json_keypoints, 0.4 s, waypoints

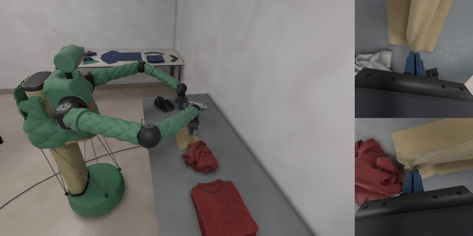R 869 -206 918, -1 0 -100, -1 100 0, 2. L 863 154 912, 0 0 -100, -100 6 0, 2. Base. Camera 492 -1208 1814, 20 79 -58, 98 -21 5
{"right": {"points": [870.1, -205.7, 1037.9, 869.5, -217.2, 917.9, 869.4, -195.2, 917.8]}, "left": {"points": [863.5, 153.4, 1032.4, 852.4, 154.3, 912.4, 874.2, 152.9, 912.4]}, "base": [0.0, 0.0, 0.000]}

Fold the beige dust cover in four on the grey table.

{"right": {"points": [918.0, -205.3, 989.2, 917.9, -215.9, 869.2, 917.8, -195.9, 869.1]}, "left": {"points": [909.0, 154.2, 987.1, 899.4, 155.2, 867.1, 919.4, 153.9, 867.2]}}
